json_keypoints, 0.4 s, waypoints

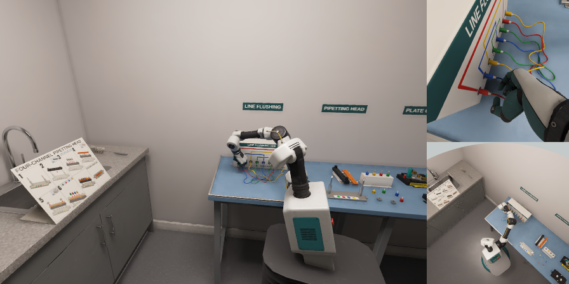R 492 -566 61, 43 -43 -80, -90 -12 -42, 7, tips 17 32 106, 18 64 107, 6 44 74, -10 40 66, -21 39 60. Base. Camera 159 837 746, 33 -88 -34, -94 -35 0
{"arm": {"points": [440.8, -514.6, 156.3, 504.2, -564.5, 66.5, 479.7, -567.9, 55.2], "thumb": [17.4, 31.7, 106.5], "index": [17.7, 63.9, 107.1], "middle": [6.3, 43.8, 74.4], "ring": [-9.8, 40.5, 65.8], "little": [-21.4, 38.8, 59.7]}, "base": [0.0, 0.0, 0.000]}

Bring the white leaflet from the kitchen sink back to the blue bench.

{"arm": {"points": [437.3, -506.3, 167.7, 500.3, -556.1, 77.5, 475.8, -559.5, 66.3], "thumb": [17.1, 31.8, 106.7], "index": [17.7, 62.0, 108.1], "middle": [6.2, 44.0, 74.7], "ring": [-9.8, 39.9, 65.7], "little": [-21.2, 38.8, 59.8]}, "base": [0.1, -0.3, -0.001]}
